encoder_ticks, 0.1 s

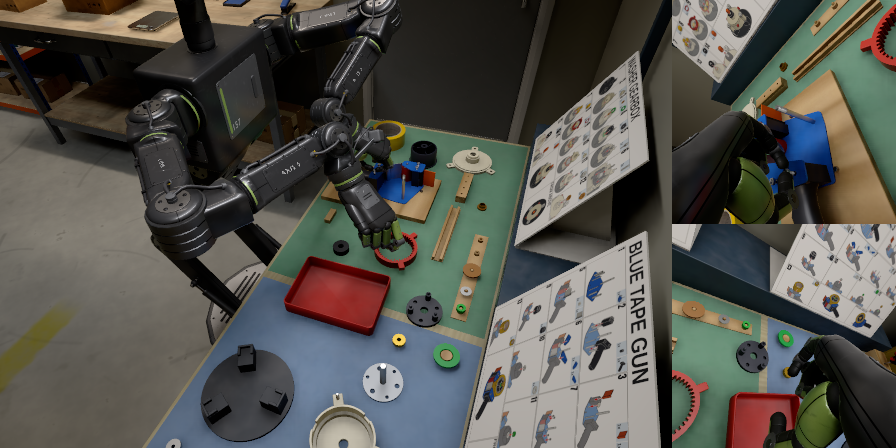R joints 93 46 -91 114 55 -92 91, 508 -204 151, -1 0 -100, 91 -42 0, 27, tips 16 18 107, 16 76 108, 6 43 74, -10 40 66, -21 39 59. L joints 105 16 -117 123 64 -94 117, 397 95 83, -6 27 -96, -97 -25 0, 0, tips 17 -34 107, 19 -53 108, 6 -45 65, -10 -42 57, -22 -41 52. Torso joints 436. Base. Camera 712 -769 799, -33 63 -70, 92 40 -7
3106,2573,1012,3340,2678,1004,3089,27,16,18,107,16,76,108,6,43,74,-10,40,66,-21,39,59,3246,2233,715,3446,2781,975,3382,0,17,-34,107,19,-53,108,6,-45,65,-10,-42,57,-22,-41,52,436,0,0,2048

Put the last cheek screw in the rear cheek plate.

3106,2573,1012,3340,2678,1004,3089,26,16,18,107,16,76,108,6,43,74,-10,40,66,-21,39,60,3243,2233,713,3444,2777,977,3382,0,18,-39,104,20,-48,105,6,-44,65,-11,-43,57,-21,-40,53,436,0,0,2048
